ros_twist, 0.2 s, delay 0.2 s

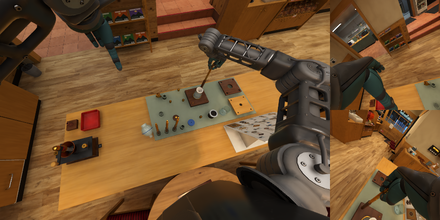R 497 -542 272, 1 0 -100, -29 -96 -1, 3, tips 15 36 124, 25 54 125, 7 55 126, -10 44 55. L 532 -39 564, 0 0 -100, -100 0 0, 96, tips 15 12 123, 21 -106 124, 4 -106 125, -13 -107 122. Head -31 67. Camera 210 -30 796, 33 -20 -92, -52 -86 0

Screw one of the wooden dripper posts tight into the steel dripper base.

right_twist: {linear: {x: 0.000, y: 0.004, z: 0.000}, angular: {x: 0.01, y: -0.03, z: -0.04}}
right_gripper: {position: 0.000}
right_thumb: {thumb_x: 0.000, thumb_y: 0.000, thumb_z: 0.000}
right_index: {index_x: 0.000, index_y: 0.000, index_z: 0.000}
right_middle: {middle_x: 0.000, middle_y: 0.000, middle_z: 0.000}
right_ring: {ring_x: 0.000, ring_y: 0.000, ring_z: 0.000}
left_twist: {linear: {x: 0.000, y: 0.000, z: 0.000}, angular: {x: 0.00, y: 0.00, z: 0.00}}
left_gripper: {position: 0.096}
left_thumb: {thumb_x: 0.000, thumb_y: 0.000, thumb_z: 0.000}
left_index: {index_x: 0.000, index_y: 0.000, index_z: 0.000}
left_middle: {middle_x: 0.000, middle_y: 0.000, middle_z: 0.000}
left_ring: {ring_x: 0.000, ring_y: 0.000, ring_z: 0.000}
head: {pan: 0.00, tilt: 0.00}
